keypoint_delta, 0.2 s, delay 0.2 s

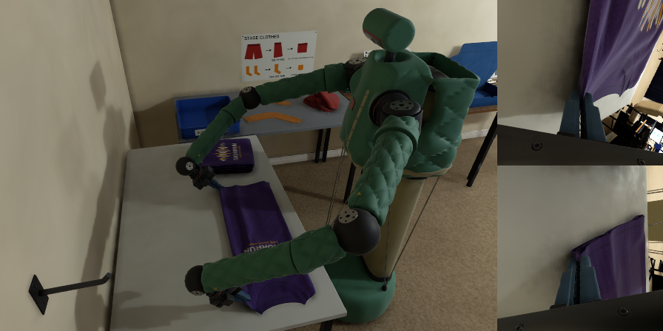R -146 1038 1311, 69 71 16, 69 -70 17, 3. L -10 1039 696, 69 71 16, 69 -71 16, 4. Base. Camera 1068, 0 57 82, 100 0 0

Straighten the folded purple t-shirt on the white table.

R493500499503497500497503499 L493501498497502500504496501 B500500500
